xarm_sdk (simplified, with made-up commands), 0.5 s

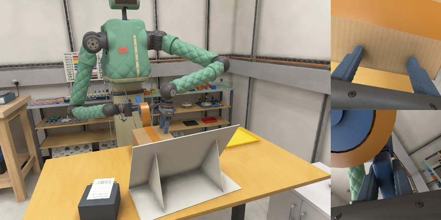R 433 14 189, -1 100 0, -37 0 -93, 22. L 708 69 128, 0 -16 -99, -100 0 0, 70. Base. Camera 1733 -238 570, -91 29 -30, 31 95 -3
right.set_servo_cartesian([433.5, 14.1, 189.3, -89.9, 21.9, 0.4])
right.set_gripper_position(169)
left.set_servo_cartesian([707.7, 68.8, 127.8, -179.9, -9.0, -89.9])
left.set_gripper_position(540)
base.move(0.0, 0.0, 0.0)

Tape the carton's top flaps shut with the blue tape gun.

right.set_servo_cartesian([438.3, 13.5, 152.7, -90.0, 19.8, 0.0])
right.set_gripper_position(1)
left.set_servo_cartesian([706.3, 68.4, 122.2, -179.8, -9.0, -89.9])
base.move(0.1, 0.0, 0.0)
